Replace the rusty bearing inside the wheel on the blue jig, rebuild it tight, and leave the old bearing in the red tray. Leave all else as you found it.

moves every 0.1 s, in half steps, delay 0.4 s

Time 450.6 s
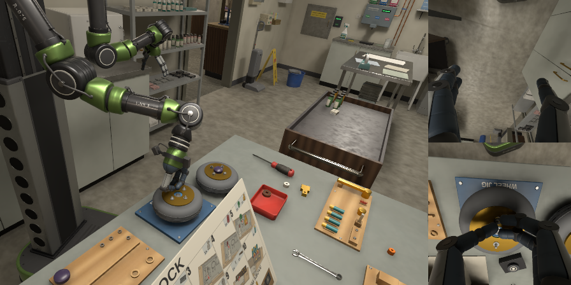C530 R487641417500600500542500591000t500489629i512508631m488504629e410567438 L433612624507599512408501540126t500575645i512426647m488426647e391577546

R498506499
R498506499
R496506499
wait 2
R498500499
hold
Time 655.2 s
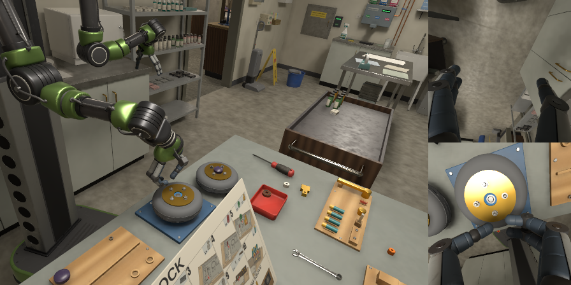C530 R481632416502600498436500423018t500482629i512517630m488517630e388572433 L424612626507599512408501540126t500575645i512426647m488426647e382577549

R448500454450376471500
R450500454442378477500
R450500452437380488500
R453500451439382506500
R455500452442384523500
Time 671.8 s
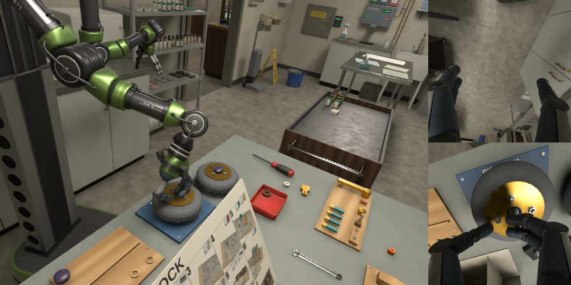C530 R488640407503600501561498579018t500482629i512517631m488517630e417556433 L424612626507599512408501540126t500575645i512426647m488426647e382577548

R496502501499424497500
hold
hold
hold
hold
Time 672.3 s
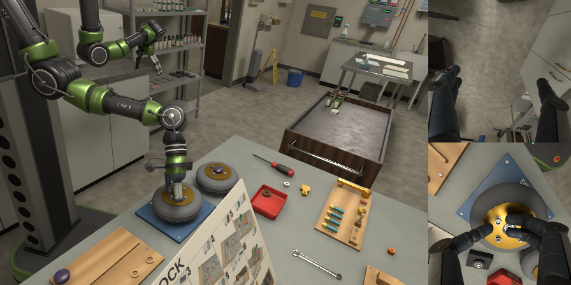C530 R488641408499600500465499594018t500482629i512517631m488517630e399568437 L424612626507599512408501540126t500575645i512426647m488426647e382577548

R495500503500468500500
R493500502500440500500
R493500502500442500500
hold
hold
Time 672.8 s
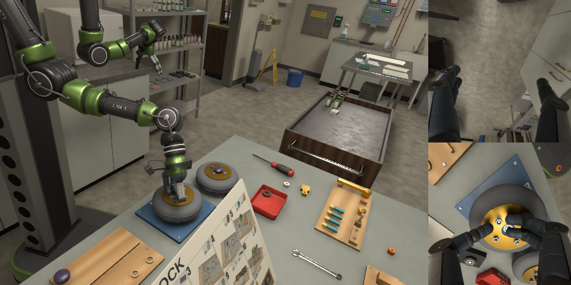C530 R488641408500600500457500590018t500482629i512517631m488517630e396569437 L424612626506599512408501540126t500575645i512426647m488426647e382577549

hold
hold
R498498499500500500500
hold
hold
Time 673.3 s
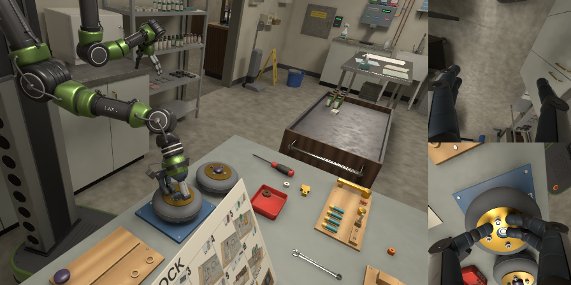C530 R487641408500600500433500574018t500482629i512517631m488517630e392571437 L424612626507599512408501540126t500575645i512426647m488426647e382577548

Rt500505500i500495500m500495500
hold
Ri500495500
Rt500505500i500495500m500495500
Rt500505500i500495500m500495500
Ri500495500m500495500
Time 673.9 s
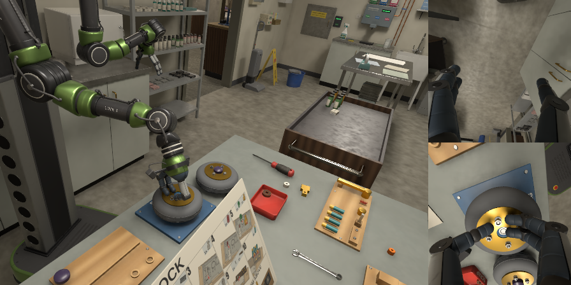C530 R487641408500600500433500574014t500484629i512515631m488515630e392571437 L424612626507599512408501540126t500575645i512426647m488426647e382577549

Rt500499500i500499500m500495500
Rt500501499i500498499m500500499
Rt500504498i500497498m500499499
hold
R498500499500524500500i500497498
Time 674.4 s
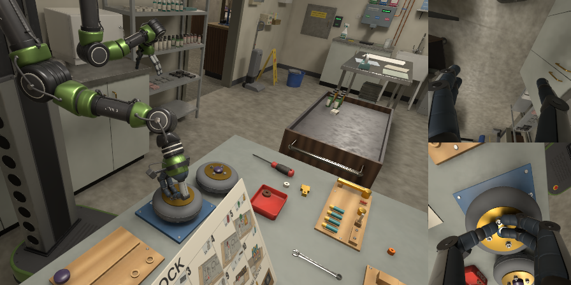C530 R487641408500600500433500574002t500489630i512510632m488508630e392571437 L424612626507599512408501540126t500575645i512426647m488426647e382577548

R499500497500570500500i500496498
R501500496500612500500
R502500494500636500500
R501502492498644499500
R499500491499646497500
R497500491499646496500
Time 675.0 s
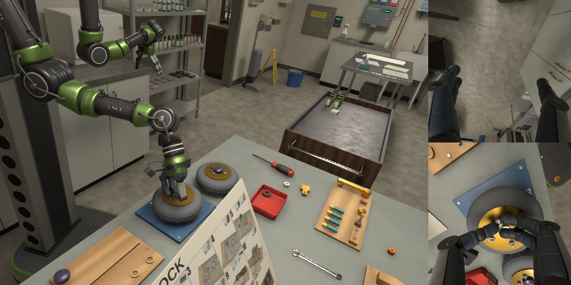C530 R487641408500600501451499587000t500491629i512509631m488506630e394570437 L424612626507599512408501540126t500575645i512426647m488426647e382577549

R494500492502646494500
R492500491502644494500
R490500493504644495500
R489500494506644494500
R489500496508646494500
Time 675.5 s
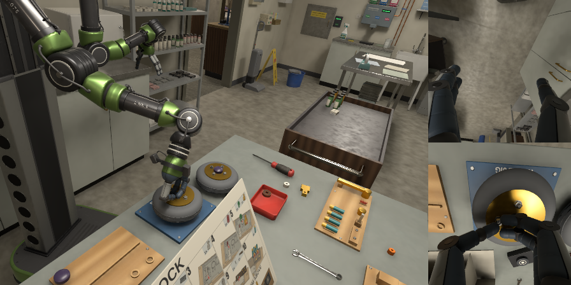C530 R488641407503600500552498586000t500491628i512509631m488506630e412560435 L424612626507599512408501540126t500575645i512426647m488426647e382577548

R488500498510646495500
R490500499509646497500
R489500501511646499500
R491500501510644501500t500501500i500495497
R492500504510644501500
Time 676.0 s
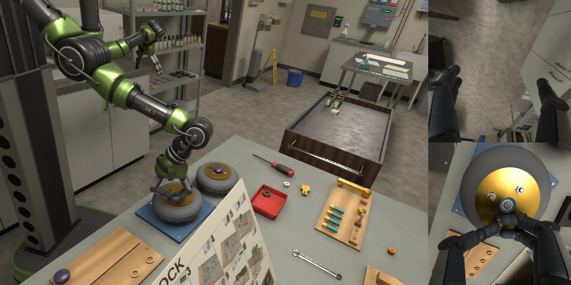C530 R487641406507600497600493496000t500491628i512510631m488506630e424549427 L424612626507599512408501540126t500575645i512426647m488426647e382577548

R494500506510646503500
R494500506508646502500
R496500507508646502500
R498500508504646501500
R499500508503646499500
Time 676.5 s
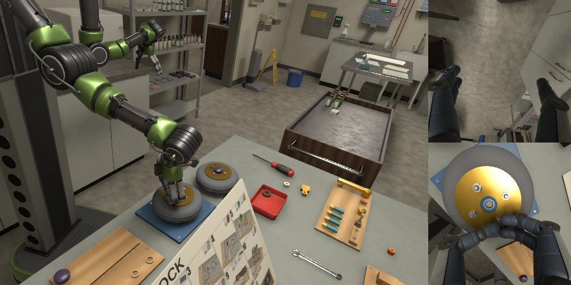C530 R485641406503600497545496411000t500491628i512510631m488506630e417553421 L424612626507599512408501540126t500575645i512426647m488426647e382577548

R502500507501646498500
R503502505501646496500
R504500506499642496500
R505500504499632496500
R506500502497618495500
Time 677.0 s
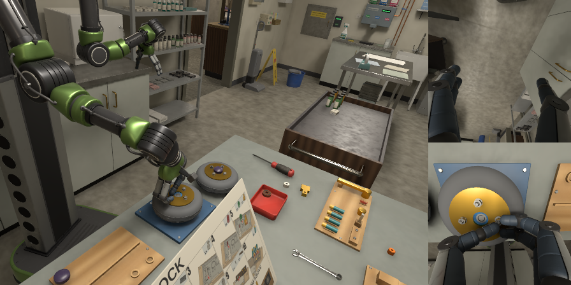C530 R485641408498600499443498418000t500491629i512509631m488506630e400566426 L424612626507599512408501540126t500575645i512426647m488426647e382577548

R504500501497580495500
R502500501497542495500
hold
hold
R499500497
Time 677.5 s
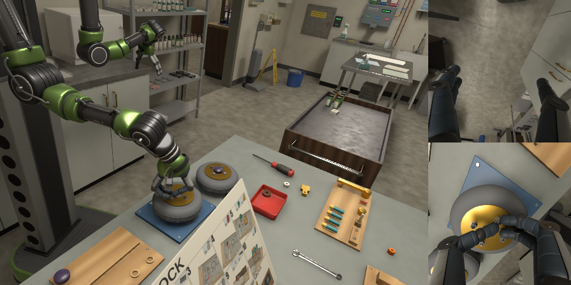C530 R486641409498600501400498501000t500491629i512509631m488506630e388572434 L424612626507599512408501540126t500575645i512426647m488426647e382577549

hold
R499500497498498499500t500501500i500497499
R499500497498494499500t500499500i500499500
R497498497498472499500t500498500i500502500m500502500
R495496496500436500500t500497500i500503500m500503500
R493494496500402500500t500496500i500505500m500505500
